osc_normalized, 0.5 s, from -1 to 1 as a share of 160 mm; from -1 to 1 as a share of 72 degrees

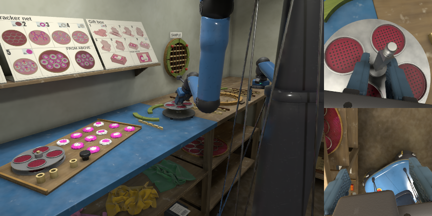R 572 -187 857, 0 0 -100, -42 -91 0, 94. L 578 308 851, 59 31 -74, 46 -89 -1, 27. Base. Camera -789 405 1233, 95 1 -30, 0 -100 -1

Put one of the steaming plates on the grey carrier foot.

[0.000, 0.000, 0.000, 0.000, 0.000, 0.000, -1.00, -0.001, -0.001, -0.240, 0.000, 0.000, 0.000, 0.14, 0.000, 0.000, 0.000]
